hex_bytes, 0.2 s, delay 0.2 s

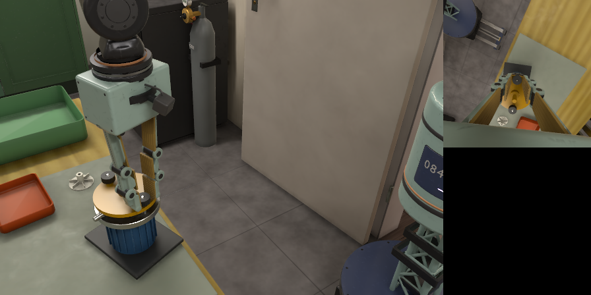R -148 491 572, 0 100 0, -63 0 -77, 32. Camera 671, 0 57 82, 100 0 0

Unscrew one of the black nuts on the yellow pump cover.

7FF7FE804802803BE6D0D
